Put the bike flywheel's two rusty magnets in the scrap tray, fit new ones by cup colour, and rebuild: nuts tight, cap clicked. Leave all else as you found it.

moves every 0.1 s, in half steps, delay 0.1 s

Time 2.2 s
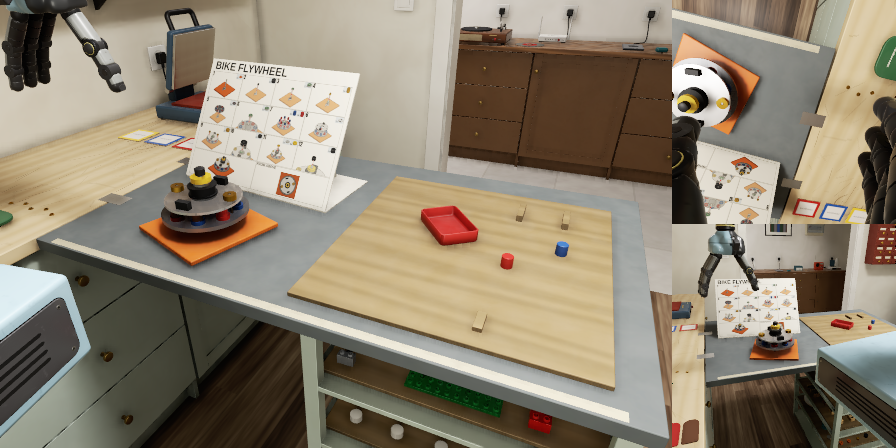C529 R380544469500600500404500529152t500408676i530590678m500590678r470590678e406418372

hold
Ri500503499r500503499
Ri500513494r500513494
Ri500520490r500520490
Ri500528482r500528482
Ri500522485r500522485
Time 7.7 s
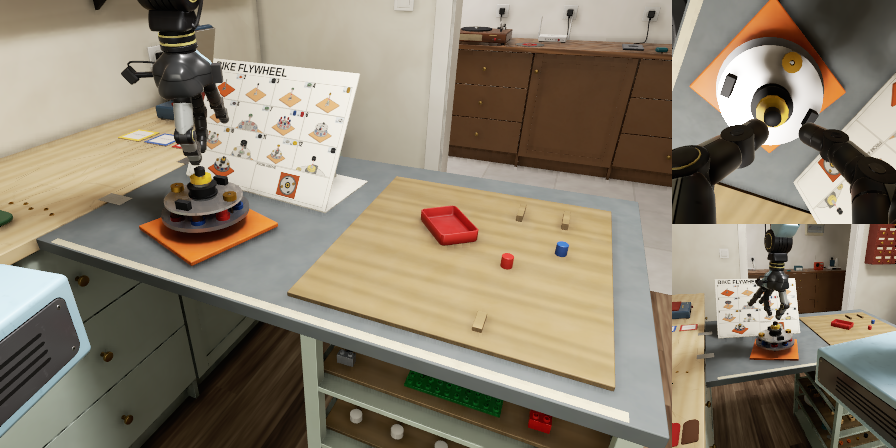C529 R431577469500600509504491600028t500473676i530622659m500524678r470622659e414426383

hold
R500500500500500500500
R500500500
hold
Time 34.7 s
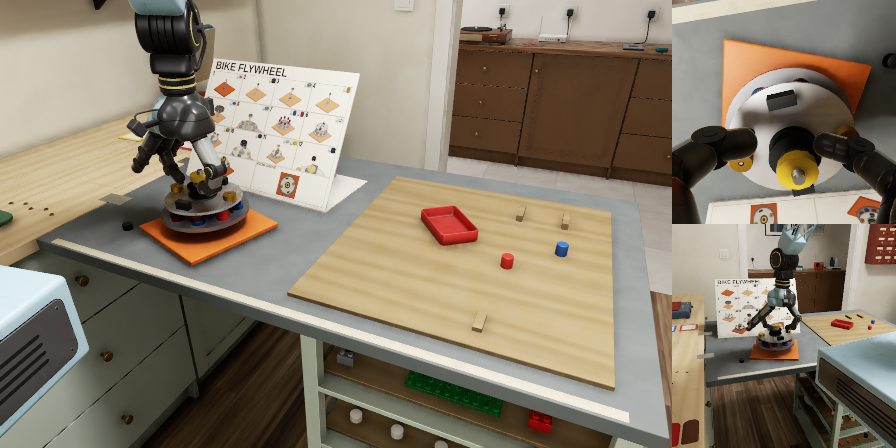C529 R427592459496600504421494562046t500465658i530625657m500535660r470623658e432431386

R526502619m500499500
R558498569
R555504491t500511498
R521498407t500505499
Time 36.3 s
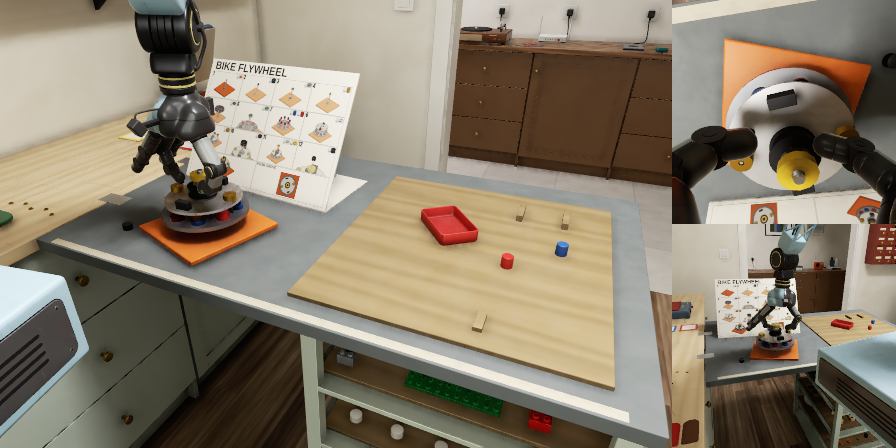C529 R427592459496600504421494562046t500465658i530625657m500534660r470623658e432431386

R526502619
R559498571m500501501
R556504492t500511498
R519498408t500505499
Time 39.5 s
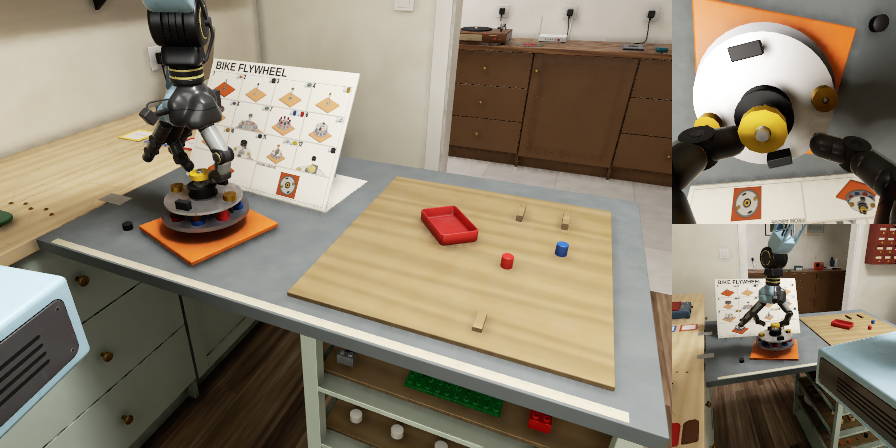C529 R430592475496600504422495562051t500459659i530625657m500533660r470623658e431436393

R510498453
R487496451t500501500
R481502474
hold
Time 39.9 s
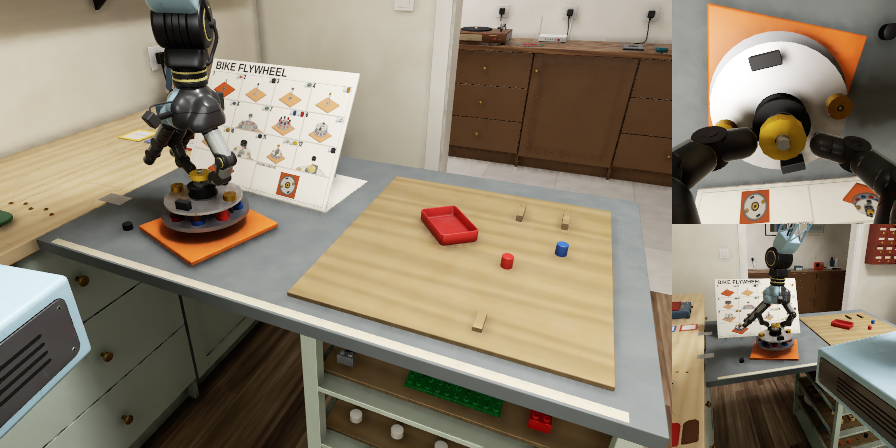C529 R430592467496600504421494562044t500465658i530625657m500533660r470623658e433435390

hold
hold
R500498500m500498500
R502496499t500504500m500495500
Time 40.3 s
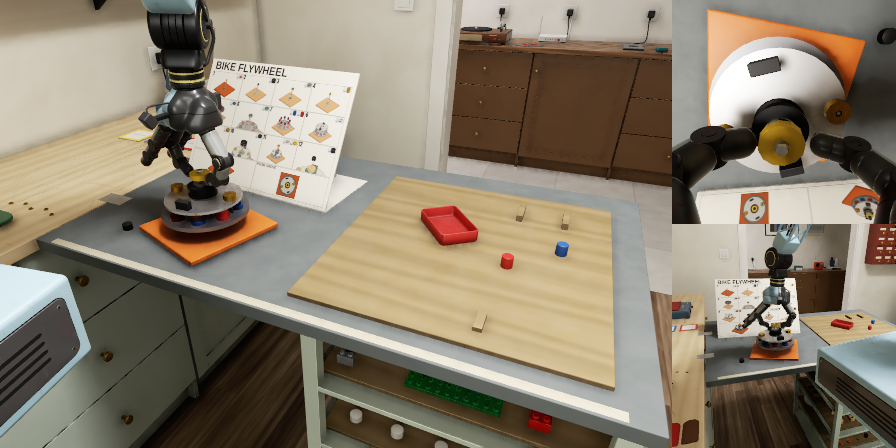C529 R430592467496600503421495562045t500464658i530625657m500533660r470623658e433434390

R502498499500498500500t500507500m500491500
Rt500510500m500495500
Rt500505500m500495500
Rt500501499i500499501m500496498r500501499
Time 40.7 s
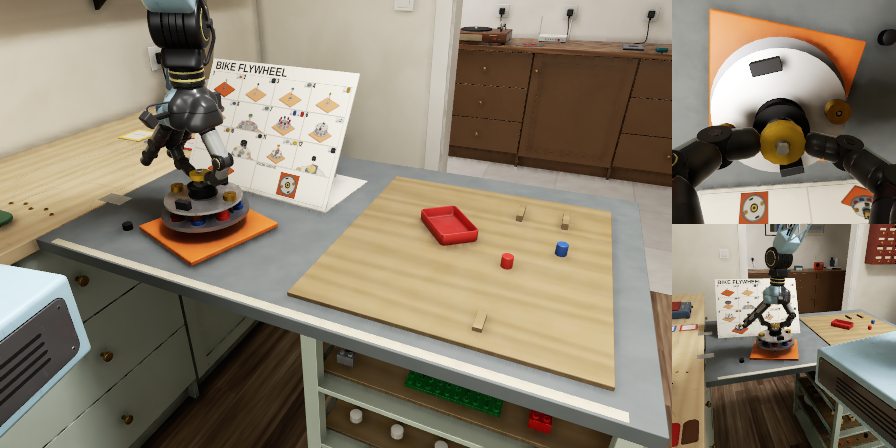C529 R430592467496600503421495561035t500469659i530625657m500527660r470623658e433434390

Rt500504497i500496503m500489495r500498502
Rt500509495i500492507m500483491r500494505
Rt500510495i500492507m500483492r500491507
Rt500511496i500492506m500483493r500491507
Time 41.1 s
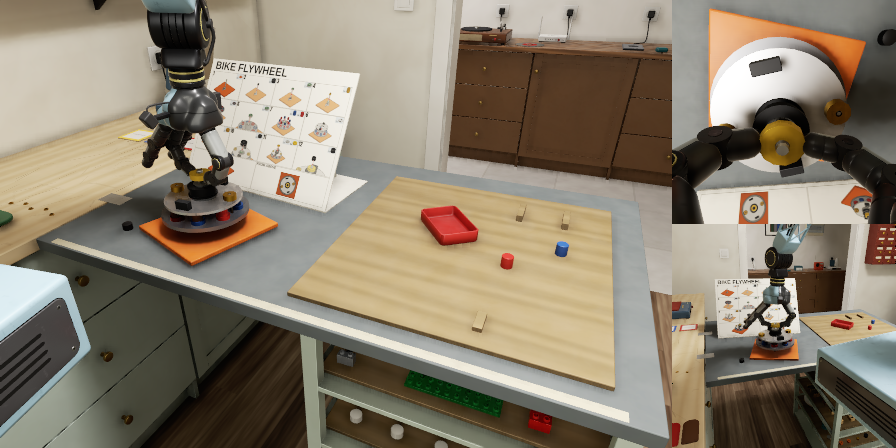C529 R430592467496600503421495561033t500469658i530620661m500525659r470619662e433434390

R502498499500498500500t500511496i500492506r500493505
R502498499500488500500i500492505r500497502
R500498500500480500500i500492505
R499496498500474500500i500492505r500501499
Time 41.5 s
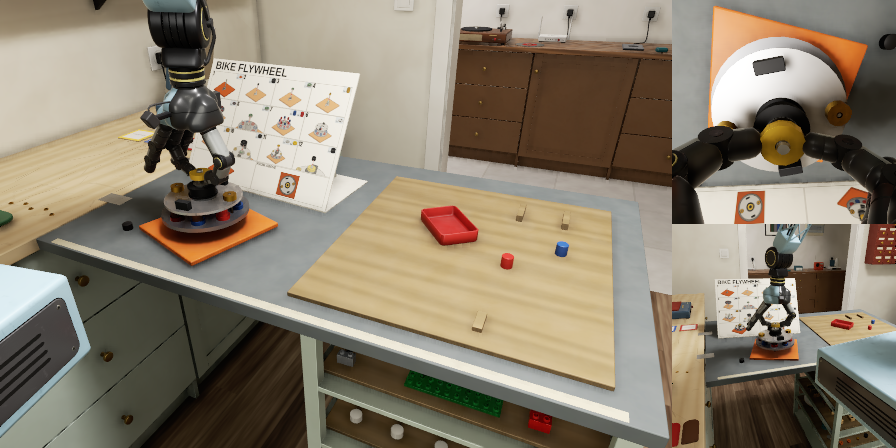C529 R430591467496600503417495556032t500470658i530610668m500525659r470607671e434434389

R499494498500472500500i500492505
R500494500500474500500i500493504
R500492500500478500500
R500490500500480500500
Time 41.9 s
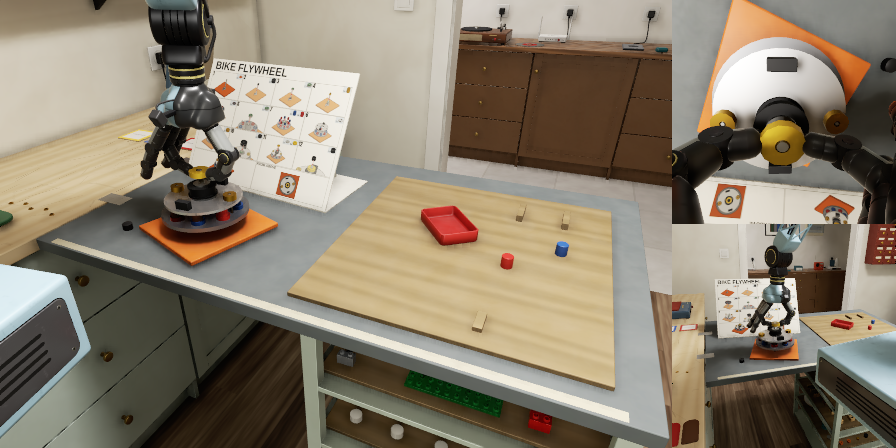C529 R430590467495600502408495539032t500470658i530601674m500525659r470603673e436434389

R499488498500482500500i500497501
R502488499500484500500
R500488500500488500500
R500488500500492500500i500497501
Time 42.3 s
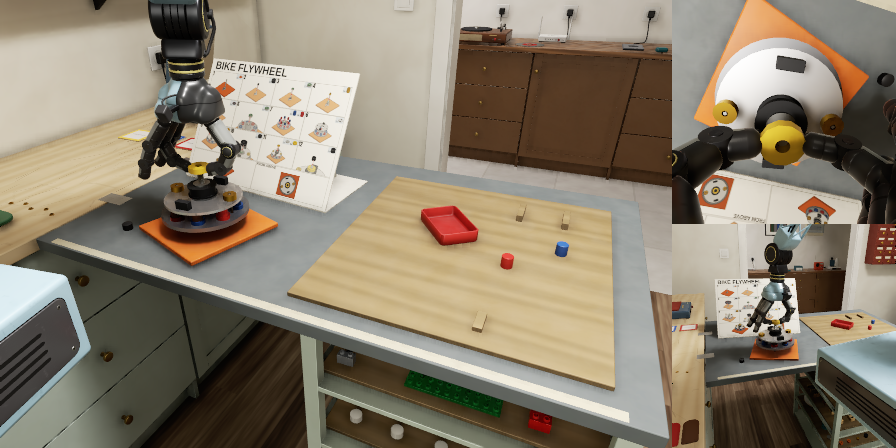C529 R430588467495600502404495527032t500470658i530598675m500525659r470603673e438434387

R500488500500494500500
R500488500500496500500
hold
hold
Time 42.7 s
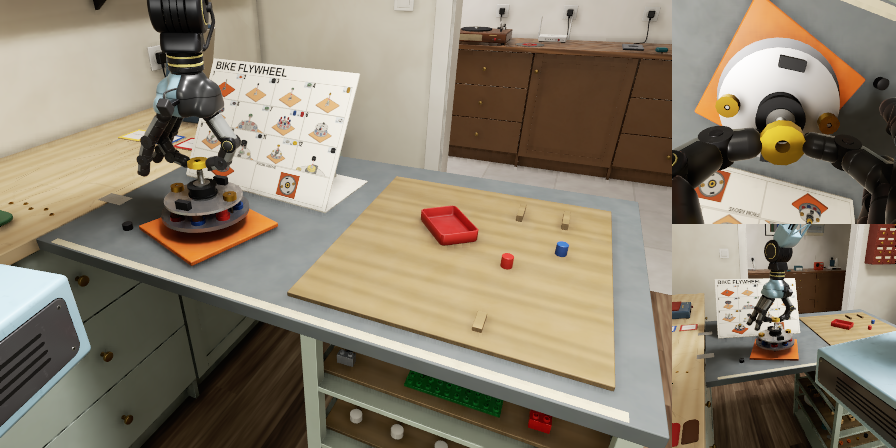C529 R430586467495600502403495523032t500470658i530595676m500525659r470603673e439433386

hold
R508486488498492501500
R517476470500482503500
R533488443501466504500
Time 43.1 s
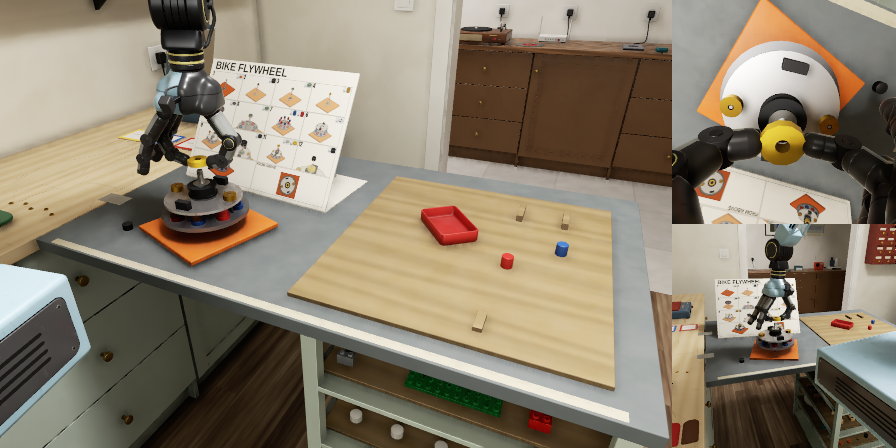C529 R431584465495600501402495518032t500470658i530595676m500525659r470603673e439432384

R546516420501452504500
R550542416499446506500
R547560419499450506500
R542574429498456504500
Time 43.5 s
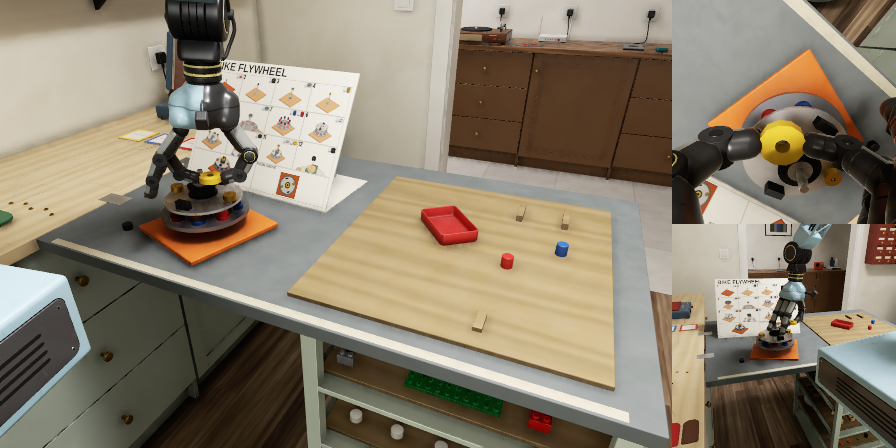C529 R440589449491600499402491483032t500470658i530595676m500525659r470603673e450430376

R537582435498460504500
R532584442497462503500
R530582449498468501500
R520568462498478501500
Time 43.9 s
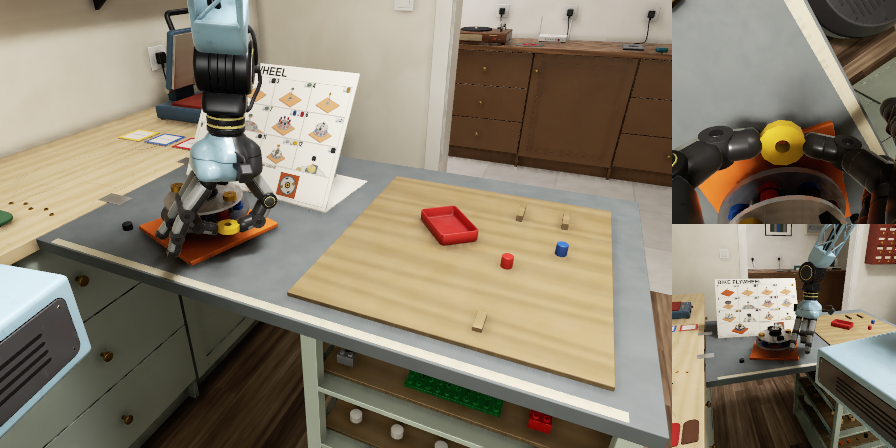C529 R448606435490599495411488455032t500470658i530595676m500525659r470603673e463438377

R512550477500486500500
R507526489500494500500
R500508497
hold
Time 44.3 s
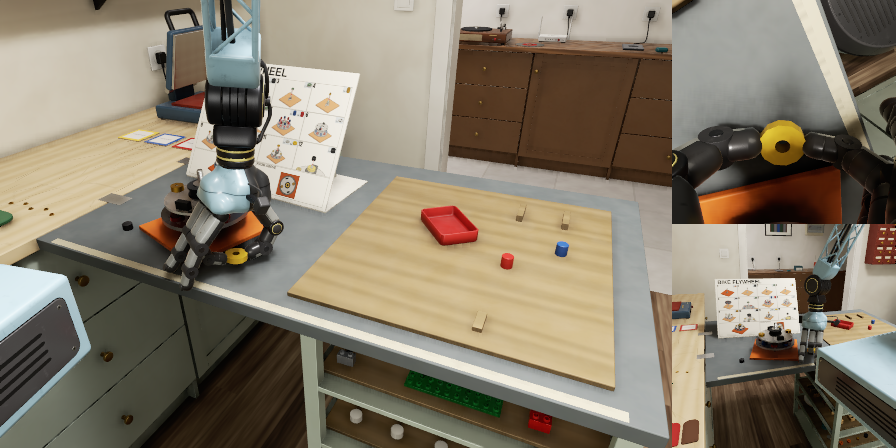C529 R451616431489599494416488447032t500470658i530595676m500525659r470603673e469445380

hold
hold
R504500499
R504504499
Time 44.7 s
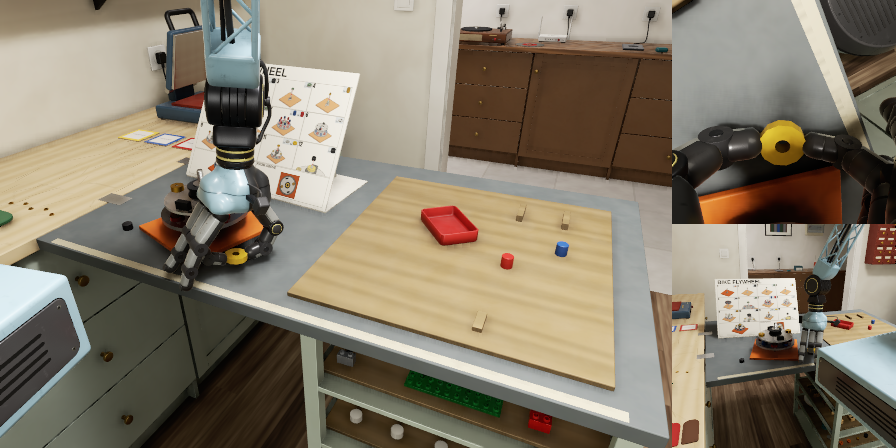C529 R451616431489599494416488448032t500470658i530595676m500525659r470603673e469445381

R504506499
R502508499
R500508500
R500508500
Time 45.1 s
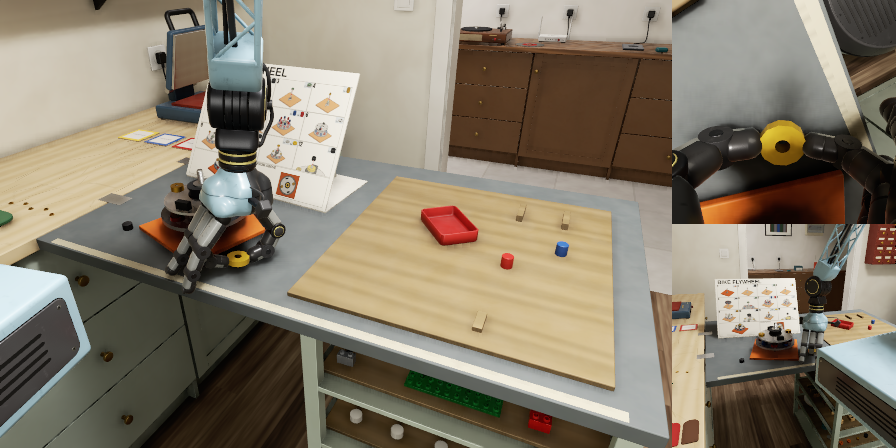C529 R451617430489599494416488448032t500470658i530595676m500525659r470603673e469446381

R500508500
R500508500
R498508501
R500500500
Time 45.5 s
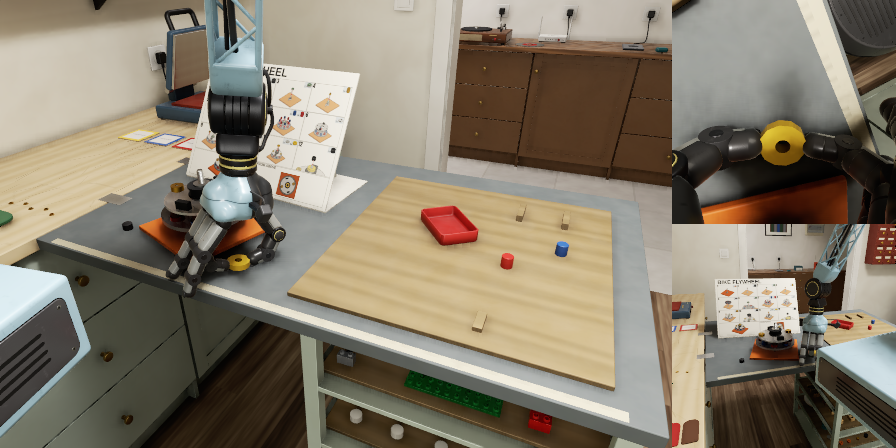C529 R451619430490599494416488448032t500470657i530595676m500525659r470603673e469447382

hold
hold
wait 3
Rt500509496m500486494r500505497
R498500501500498500500t500504499m500494498r500502499
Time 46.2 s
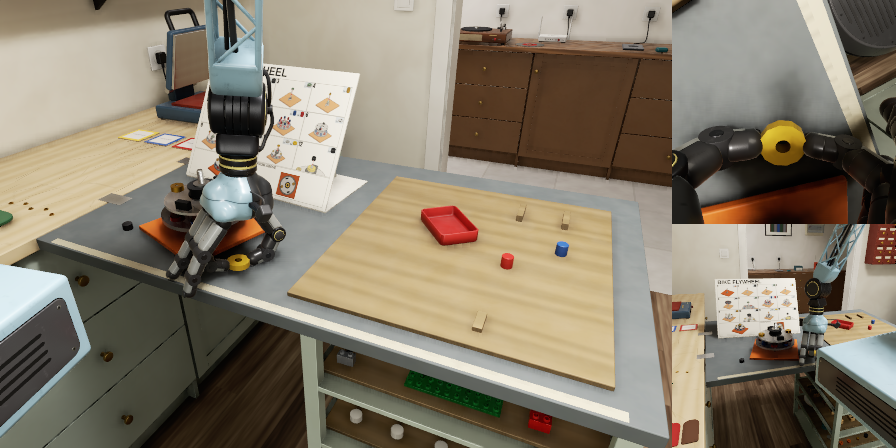C529 R451619430490599494416488448032t500470657i530595676m500525659r470603673e469447382

Rt500499500m500499500r500499500
Rm500500499r500498501
Rt500499500m500500499
Rt500499500
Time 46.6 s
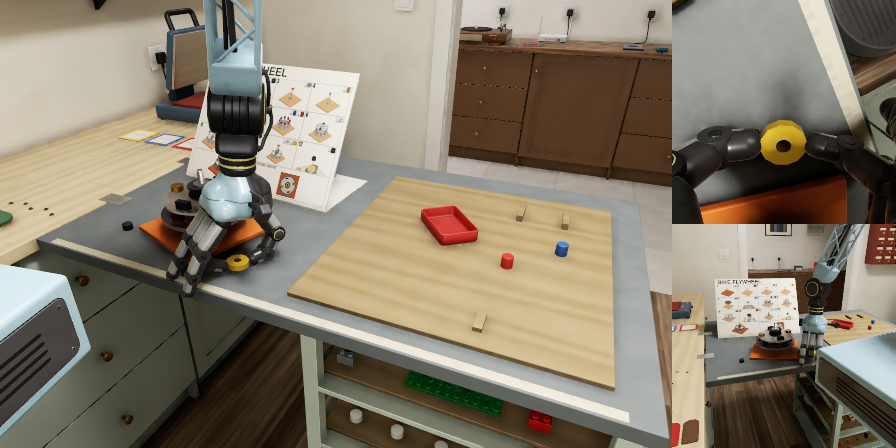C529 R451619430490599494416488447035t500469657i530595676m500527660r470603673e469447382

Rt500497500i500504498m500502500r500503498
Rt500493501i500510495m500506500r500506496
Rt500492502i500517491m500508500r500514491
Rt500492503i500516490m500506500r500514490
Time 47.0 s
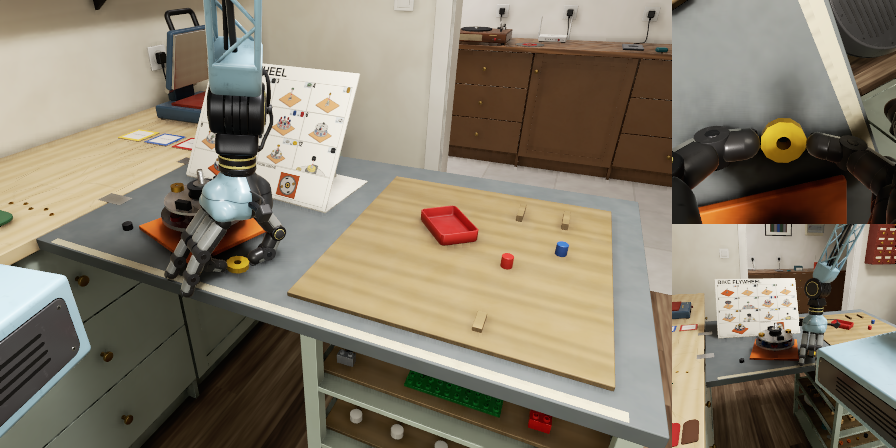C529 R451619430490599494416488447042t500466657i530601673m500531660r470607671e469447382

Rt500493503i500516489m500502500r500513490
R503498500i500513490r500509492
R503478500t500495502i500510492r500506494
R500456500t500496502i500506495r500504496
